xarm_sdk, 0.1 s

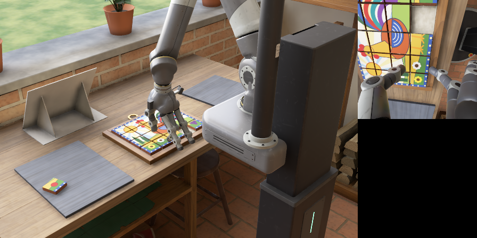R 426 92 66, 8 0 -100, -100 -4 -8, 59, tips 0 -42 176, 30 122 159, 0 40 178, -30 125 157. Base. Camera -649 971 906, 65 -58 -49, -67 -74 -2
arm.set_servo_cartesian([425.6, 91.9, 66.3, -175.6, -0.1, -87.9])
arm.set_gripper_position(329)
arm.move_thumb(0.0, -42.0, 175.7)
arm.move_index(30.3, 122.1, 159.3)
arm.move_middle(0.0, 40.3, 178.4)
arm.move_ring(-30.3, 124.5, 157.0)
base.move(0.0, 0.0, 0.0)

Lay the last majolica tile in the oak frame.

arm.set_servo_cartesian([422.2, 91.9, 72.3, -175.7, 0.0, -87.9])
arm.set_gripper_position(330)
arm.move_thumb(0.0, -41.8, 175.6)
arm.move_index(30.3, 125.5, 156.0)
arm.move_middle(0.0, 40.0, 178.5)
arm.move_ring(-30.3, 124.4, 157.1)
base.move(0.2, 0.0, 0.0)
